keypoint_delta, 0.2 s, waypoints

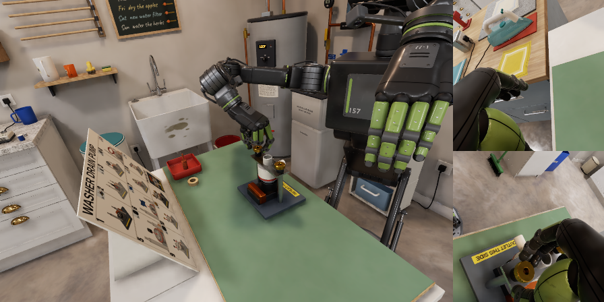R 48 335 604, 0 100 -1, 87 0 -49, 30, tips 15 24 124, 24 69 125, 6 69 125, -10 40 66, -21 39 60. L 220 192 317, 0 100 0, 65 0 76, 96, tips 15 12 123, 21 -106 124, 4 -106 125, -13 -107 122, -28 -104 102. Base. Camera 496, -6 49 87, 99 12 0

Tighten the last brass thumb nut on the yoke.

R500501500499500473503501524t500500500i500500500m500499500r500500500l500500500 L500500500 B500500500
